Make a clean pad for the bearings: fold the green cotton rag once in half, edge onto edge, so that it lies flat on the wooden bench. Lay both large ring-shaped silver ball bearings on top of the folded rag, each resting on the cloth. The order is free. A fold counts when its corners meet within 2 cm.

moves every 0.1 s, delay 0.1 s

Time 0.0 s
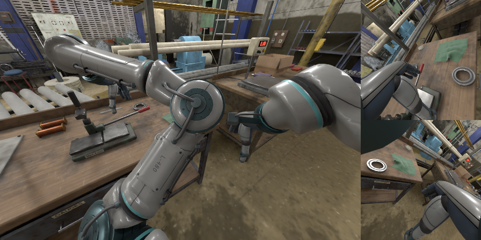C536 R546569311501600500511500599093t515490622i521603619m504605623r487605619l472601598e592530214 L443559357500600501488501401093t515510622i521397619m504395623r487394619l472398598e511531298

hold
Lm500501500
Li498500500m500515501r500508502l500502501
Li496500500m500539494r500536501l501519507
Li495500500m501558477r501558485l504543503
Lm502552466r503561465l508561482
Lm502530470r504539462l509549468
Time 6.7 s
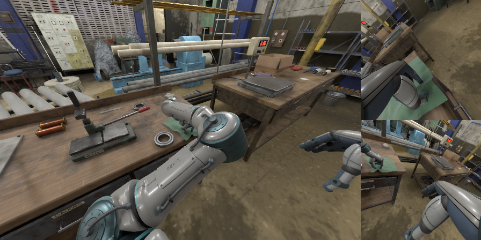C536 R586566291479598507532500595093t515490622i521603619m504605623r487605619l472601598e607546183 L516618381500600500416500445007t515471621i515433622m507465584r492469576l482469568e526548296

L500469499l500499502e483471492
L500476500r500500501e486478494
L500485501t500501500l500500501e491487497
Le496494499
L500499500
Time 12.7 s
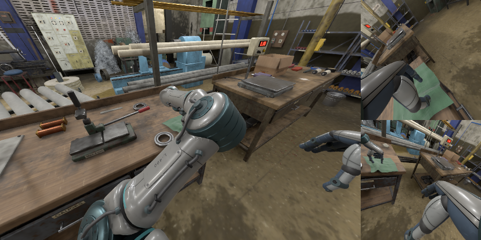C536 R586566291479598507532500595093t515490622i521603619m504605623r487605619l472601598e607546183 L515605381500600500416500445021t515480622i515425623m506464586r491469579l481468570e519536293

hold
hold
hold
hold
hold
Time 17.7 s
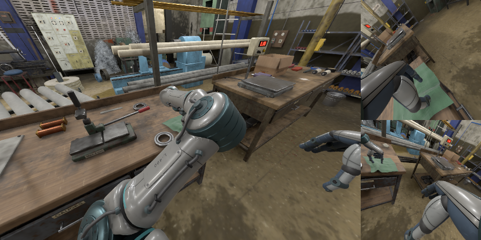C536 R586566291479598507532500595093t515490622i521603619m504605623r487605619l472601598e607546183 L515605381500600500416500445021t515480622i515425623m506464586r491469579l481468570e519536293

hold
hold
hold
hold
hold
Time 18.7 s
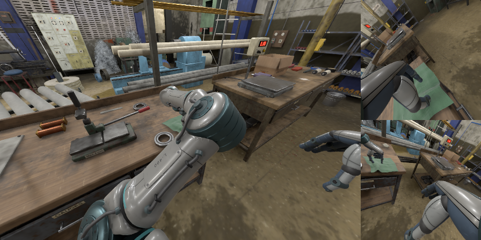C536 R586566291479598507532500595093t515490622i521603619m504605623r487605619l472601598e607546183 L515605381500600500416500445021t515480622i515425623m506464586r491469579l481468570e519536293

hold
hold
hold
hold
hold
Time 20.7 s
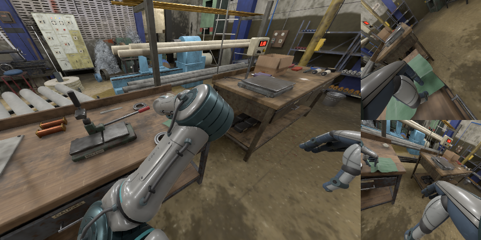C536 R586566291479598507532500595093t515490622i521603619m504605623r487605619l472601598e608546183 L507616379500600500416500445003t515468622i516437622m506464586r491469579l481468570e514533297

L500512500t500495500i500505499
L500511500t500495500i500503499
L500509500t500499500
L500506500t501492497i501509498m500501499r500501498l501500499
L500506500t500499500i499494501m501500500r500500499l501500501
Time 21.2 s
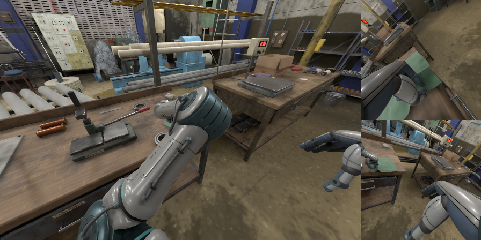C536 R586566291479598507532500595093t515490622i521603619m504605623r487605619l472601598e608546183 L507621380500600500416500445000t515462622i517443621m506464586r491469578l481468570e515536300

Li499495501
Lt501498500i501504499l500500501
Lt501488495i503519494m500501497r500501496l501500497
Lt504477488i506530487m500502496l501501496
Lt499503502i499496501m500500501r500500501l500499501
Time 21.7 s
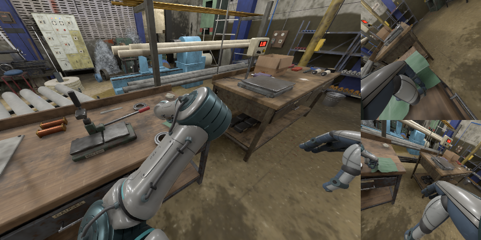C536 R586566291479598507532500595093t515490622i521603619m504605623r487605619l472601598e608546183 L507622380500600500416500445000t516458620i517448620m507464585r491469577l482468569e515536300

L500505499m500500502r500499502
L498504497t499504503l500499502
L495504494l500500502
L493505492t500505503
L492505490t500506503
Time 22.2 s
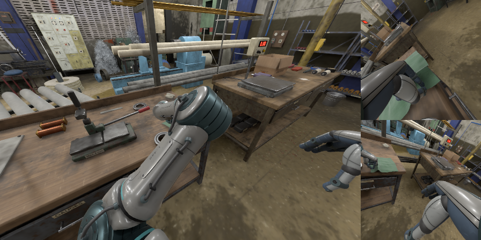C536 R586566291479598507532500595093t515490622i521603619m504605623r487605619l472601598e607546183 L506622378500600500416500445000t515458621i517443621m506463586r491468578l482468570e515535299

L491505489t499507503
L491505489t499508503
L492505491
L493505493t499508502
L495501495t500509502
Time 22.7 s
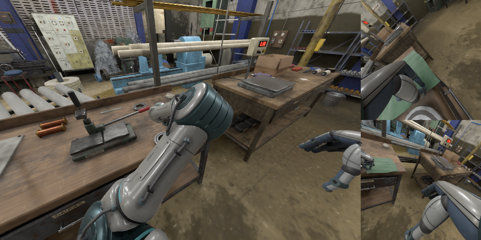C536 R586566291479598507532500595093t515490622i521603619m504605623r487605619l472601598e607546183 L502621373500600501416501445000t515459622i517443621m506463587r491468578l481468571e514533298

L498495498t499515502i499495501
L502485502t500526500i498484502
L506476505t500517499
L509471507t500506499e497492491
L510471508t500497499e491488491
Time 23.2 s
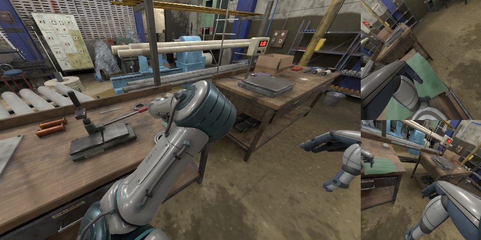C536 R586566291479598507532500595093t515490622i521603619m504605623r487605619l472601598e607546183 L503614373500600500416500445021t515482623i515429623m506464587r491468578l481468571e514531294

L508478507e492490494
L505487505
L503494502
hold
hold
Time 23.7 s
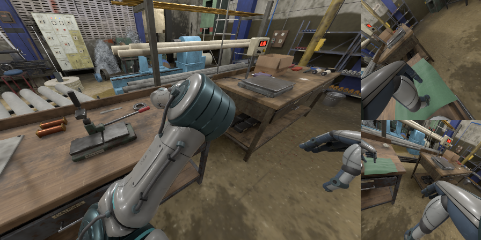C536 R586566291479598507532500595093t515490622i521603619m504605623r487605619l472601598e607546183 L506605376500600500416500445018t515479622i515427623m506464587r491468578l481468571e511527291

hold
L501500501503499497500t500503500i500496500
L502500501505498495500
L504499500508497492500
L505499501510496489500
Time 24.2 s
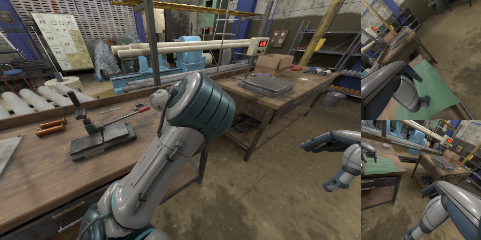C536 R586566291479598507532500595093t515490622i521603619m504605623r487605619l472601598e607546183 L507605376505600505418507444022t514481622i515424623m506464587r491468578l481468571e511526291

L505499501511495488500
L505499501512494488500
L505499501512494488500
L505499501511495488500
L506501501511495488500
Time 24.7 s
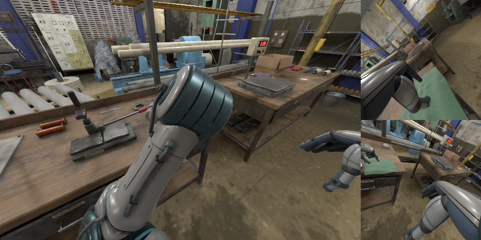C536 R586566291479598507532500595093t515490622i521603619m504605623r487605619l472601598e607546183 L511604378526593528428538441022t514481622i515424623m506464587r491468578l481468571e508523288

L506501500512494488500
L506500500512493489500
L506500499511492489500
L506502498511492490500
L506502498511492491500e498503507
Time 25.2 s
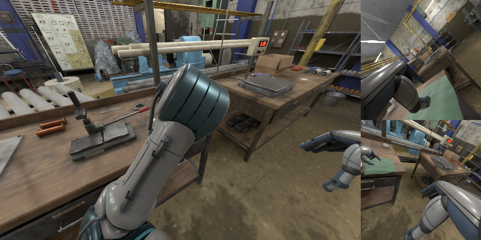C536 R586566291479598507532500595093t515490622i521603619m504605623r487605619l472601598e607546183 L514604379539577551447564444022t514481622i515424623m506464587r491468578l481468571e507523289

L506502498511491491500e493499508
L505502497510491492500e499503507
L505503495509490494500e508508503
L506504494509489494500e506506504
L506505493509487495500e501503506
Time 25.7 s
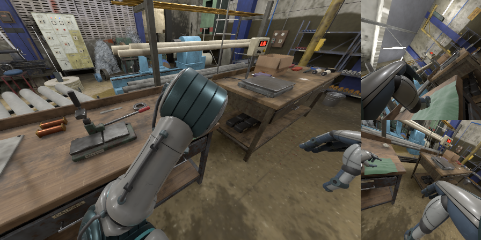C536 R586566291479598507532500595093t515490622i521603619m504605623r487605619l472601598e607546183 L517604377537559571467580451022t514481622i515424623m506464587r491468578l481468571e508525292

L505505492508486496500e504505503
L504505490507485498500
L504506488505484500500
L504506488503483501500
L503506488503483501500e501501500
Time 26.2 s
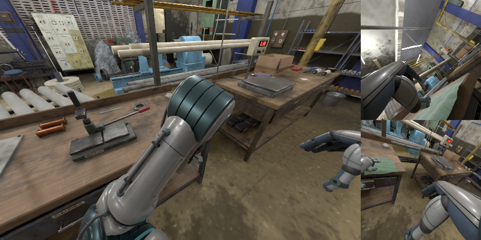C536 R586566291479598507532500595093t515490622i521603619m504605623r487605619l472601598e607546183 L519607372517548586484588455022t514481622i515424623m506464587r491468578l481468571e511528292

L503507488502483502500e499502506
L503507488502483502500e503504505
L503508488502482502500
L502509489502483502500
L502513490502483502500
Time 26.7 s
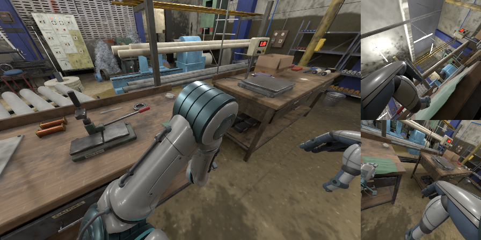C536 R586566291479598507532500595093t515490622i521603619m504605623r487605619l472601598e607546183 L520611366486544589497589455022t514481622i515424623m506464587r491468578l481468571e514530293

L501518492502483502500
L499524497501486502500
L498528501501489501500e511529519
L495524506501492501500e505524521
L493517511500495501500
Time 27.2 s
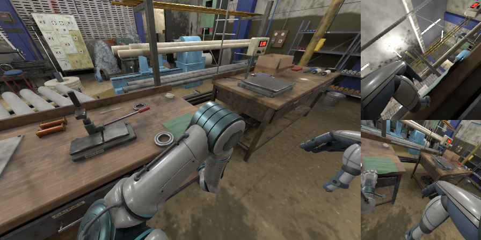C536 R586566291479598507532500595093t515490622i521603619m504605623r487605619l472601598e607546183 L518623363462541583506590458022t514481622i515424623m506464587r491468578l481468571e522542297

L492508513
L492501512t500494500i500506500
L494496510t501493499i501511499m500500499r500501499l501500499
L497494506t500495500i500505500m499500500l501500500
L498495503t500498500i500501500
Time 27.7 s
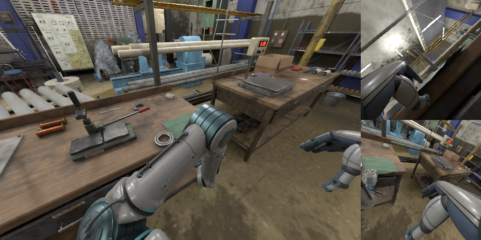C536 R586566291479598507532500595093t515490622i521603619m504605623r487605619l472601598e608546183 L514625369459541582506590458014t515476622i515431623m506464587r491469578l482468570e522547303

hold
hold
Lt500495500i501507499m501500500
Li501508499
Lt500495500i500506499
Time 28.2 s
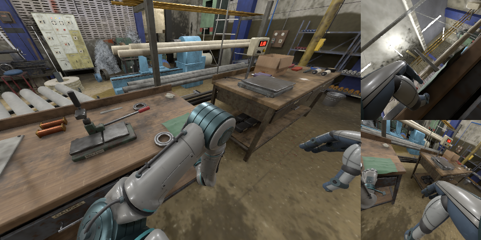C536 R586566291479598507532500595093t515490622i521603619m504605623r487605619l472601598e607546183 L514624370459541582506590458010t515473622i515433623m506464587r491469578l482468570e521545303

Lt500495500i500501500
Lt500496500
Lt500496500
Li500502500
Lt500496499i500503500
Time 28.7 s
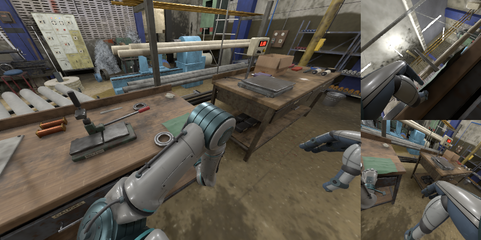C536 R586566291479598507532500595093t515490622i521603619m504605623r487605619l472601598e607546183 L514624370459541582506590458002t515467622i516436622m507464587r491469578l482468570e521545303

Lt501487495i502513497m500501497r500501497l501500498
Lt500496499i500504499m499500500r500500499l500499500
Lt500503501i500498500r500500501l500499501
Lt499507502i499495501m500500501r500499501
hold
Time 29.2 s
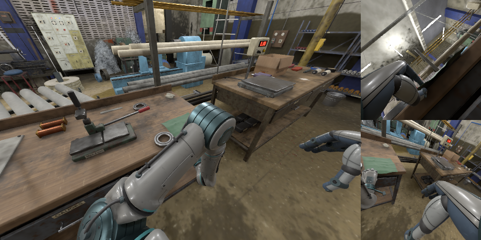C536 R586566291479598507532500595093t515490622i521603619m504605623r487605619l472601598e607546183 L514624370459541582506590458000t515463621i516441621m506464586r491469578l481468570e521545303

Lt500502500
hold
hold
Li500501500
Lt500495500i501505499
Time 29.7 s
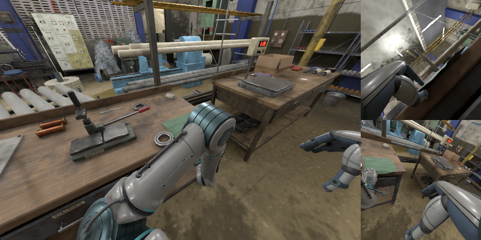C536 R586566291479598507532500595093t515490622i521603619m504605623r487605619l472601598e607546183 L514624370459541582506590458000t515466621i516438622m506464586r491468578l482468571e521546303

hold
hold
Lt500497501i500502500
Lt500497501
Lt500496500i500502499
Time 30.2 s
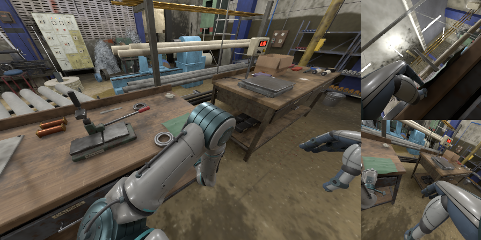C536 R586566291479598507532500595093t515490622i521603619m504605623r487605619l472601598e607546183 L514624370459541582506590458000t515462622i517443621m506464587r491468578l482468571e521545303

Lt500494499i501504499
Lt500493499i500503499
Li500499500
Lt500493499i500501500
Lt500492498i500500501
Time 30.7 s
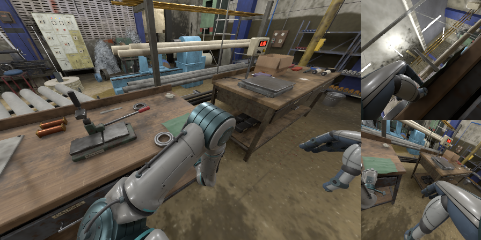C536 R586566291479598507532500595093t515490622i521603619m504605623r487605619l472601598e607546183 L514624370459541582506590458000t515460623i517444621m506463587r491468578l482468571e521546303

Li499494501
Li500503499
hold
Li501504499
Lt499497499i500501500
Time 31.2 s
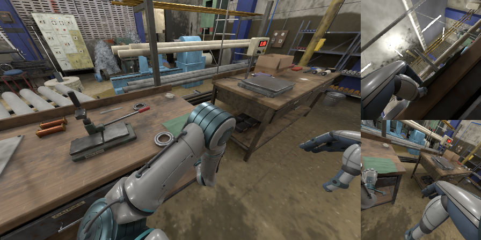C536 R586566291479598507532500595093t515490622i521603619m504605623r487605619l472601598e607546183 L514624370459541582506590458000t516459624i517443621m506463587r491468578l482468571e521545303

hold
hold
Li500504499
Li501504499
Li501504499
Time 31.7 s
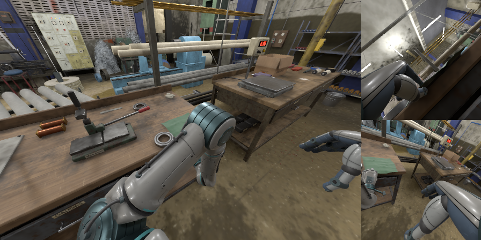C536 R586566291479598507532500595093t515490622i521603619m504605623r487605619l472601598e607546183 L514624370459541582506590458000t516460624i517444621m506463587r491468578l482468571e521545303

Lt499496498i501504499
hold
Li500504499
Li500501500
Lt500491497i501505499m500501499r500501498l501500499
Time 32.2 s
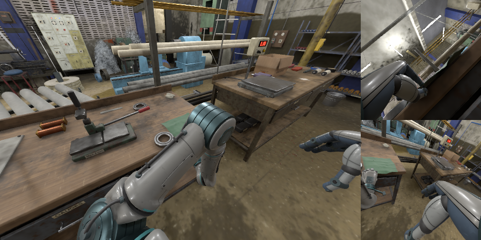C536 R586566291479598507532500595093t515490622i521603619m504605623r487605619l472601598e607546183 L514624370459541582506591458000t516461624i517445621m506463587r491468578l482468571e521546303

Lt500488495i501508497m500502496r500501496l501501496
Ll502501496
L500500500m500502496r500501496l502501496
Li501508498m500502496r500501496l502500496
Lm500502496r500501496l501501496
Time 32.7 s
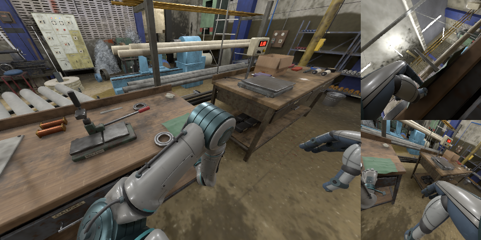C536 R586566291479598507532500595093t515490622i521603619m504605623r487605619l472601598e607546183 L514624370459541582506591458000t516460623i517445621m506464584r492469574l483469566e521545303

Lm500502496r500501496l501501496
Lm501502496r500501496l500500497
Lm501501496r500501496
Lm501501496r500501496l500500498
Lm500501496r500500496
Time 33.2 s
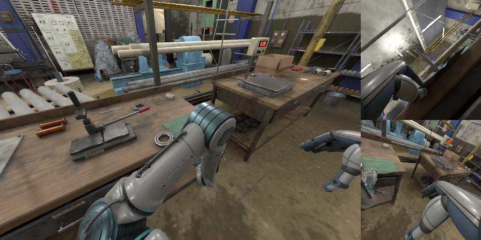C536 R586566291479598507532500595093t515490622i521603619m504605623r487605619l472601598e607546183 L514624370459541582506591458000t516461623i517446621m507465580r492471569l483469560e521545303

Lm500501496
Lm500501496
Lm500501496r500500497
L500497500499499499500m500501496
L501491500498499498500m500501496
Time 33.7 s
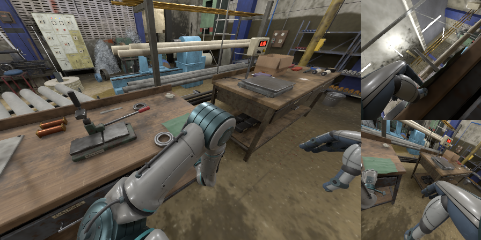C536 R586566291479598507532500595093t515490622i521603619m504605623r487605619l472601598e607546183 L514624370459541582506590458000t516461623i517446621m507466576r492471566l483470559e521545303

L499484502496498496500
L496476506493497494500
L492471513490496493500
L487471520489496492500
L485475522488495491500
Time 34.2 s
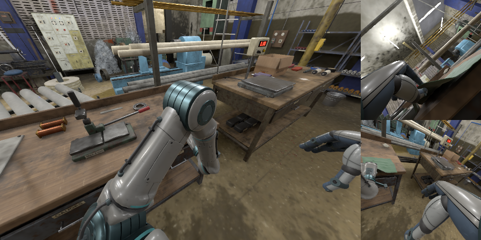C536 R586566291479598507532500595093t515490622i521603619m504605623r487605619l472601598e607546183 L512613374460555573518583448000t516461623i517446621m507467573r492471566l483470558e508532303

L485479522488495490500
L487483520488495490500
L489486518488495491500
L489488517487496491500
L489489518488496490500
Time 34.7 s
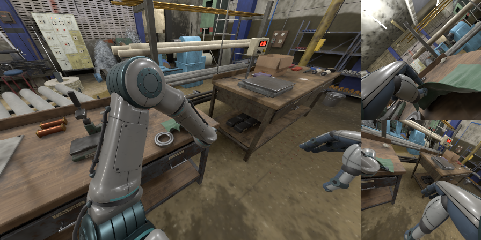C536 R586566291479598507532500595093t515490622i521603619m504605623r487605619l472601598e608546183 L504604384466577554537564433000t516461623i517446621m507467573r492471566l483470558e481522306

L488490519488495490500
L487492519487496490500
L486495521487497491500
L483499524488497491500e471514512
L481504527487498491500
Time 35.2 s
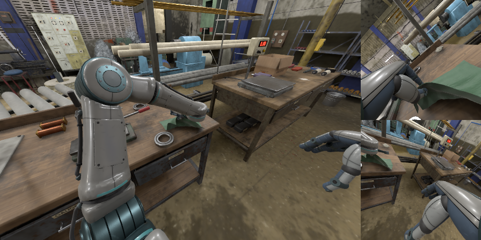C536 R586566291479598507532500595093t515490622i521603619m504605623r487605619l472601598e607546183 L497600394478593531552538423000t515461623i517446621m507467573r492471566l483470558e462524310

L480509529487499491500
L483510525490500493500
L489507517494500495500
L494503509497500497500
L498501503
